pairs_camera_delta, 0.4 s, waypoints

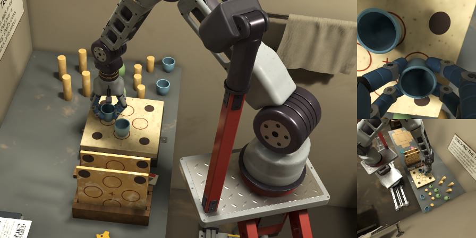R -221 -25 1681, -10 70 71, -99 1 -15, 22, tips 19 -18 146, 18 20 146, -18 21 146, -18 -18 146. Base. Camera 2054, 9 -70 -70

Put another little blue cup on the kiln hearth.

position x=-1 y=+4 z=+4 rotation rx=+0.0 ry=+0.3 rz=+0.4 grip=+1 thumb thumb_x=+0 thumb_y=-1 thumb_z=+0 index index_x=+0 index_y=+1 index_z=+0 middle middle_x=+0 middle_y=+1 middle_z=+0 ring ring_x=+0 ring_y=-1 ring_z=+0 | base forward=+0 left=+0 turn_left=+0.0
